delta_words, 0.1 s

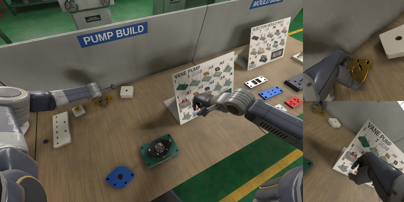R 221 554 354, 0 100 0, -39 0 92, 5, tips 15 32 124, 16 62 126, 6 43 74, -10 41 66, -21 39 60. L -312 691 527, 0 100 0, 40 0 -91, 62, tips 15 5 125, 15 -99 126, 6 -44 74, -10 -40 66, -21 -39 59. Base. Head 0 53. Camera 706, 0 80 60, 100 0 0

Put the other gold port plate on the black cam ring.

R right 0 close 1t500500500i500500500m500500499r500500500l501499499 L down 4 away 1 tipaway 0 open 1t500501500i500500500m500500500l500500500 B500500500
